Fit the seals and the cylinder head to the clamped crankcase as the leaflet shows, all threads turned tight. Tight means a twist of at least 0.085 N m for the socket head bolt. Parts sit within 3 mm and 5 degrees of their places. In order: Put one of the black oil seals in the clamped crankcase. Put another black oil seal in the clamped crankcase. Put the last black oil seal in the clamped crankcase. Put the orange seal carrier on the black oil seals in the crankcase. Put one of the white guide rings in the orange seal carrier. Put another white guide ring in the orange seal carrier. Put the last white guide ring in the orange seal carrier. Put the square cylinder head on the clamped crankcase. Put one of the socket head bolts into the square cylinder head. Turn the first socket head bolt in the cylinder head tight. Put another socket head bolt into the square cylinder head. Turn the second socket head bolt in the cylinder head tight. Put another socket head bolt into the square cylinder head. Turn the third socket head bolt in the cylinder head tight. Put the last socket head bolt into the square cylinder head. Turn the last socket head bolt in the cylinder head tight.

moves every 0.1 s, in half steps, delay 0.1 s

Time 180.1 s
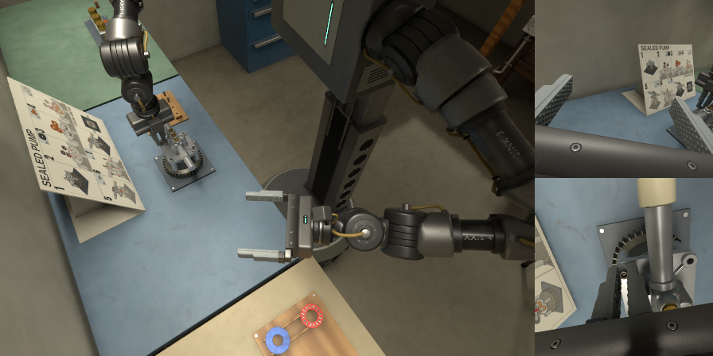C558 R423691403499600500592500538009e419598458 L490642315401507508508505600111e618615299

R502498499499628498500e499498498
R502498499499628498500e499496498
R502498499500626500500e500502500
R502498499500626500500
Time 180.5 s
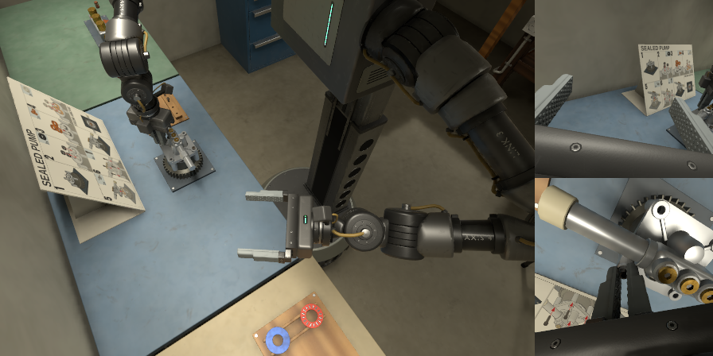C558 R423691403500600500587500451009e419598458 L490642315401507508508505600111e618615298

R502498499500618500500
R500498500499578498500
R500498500499532498500
hold
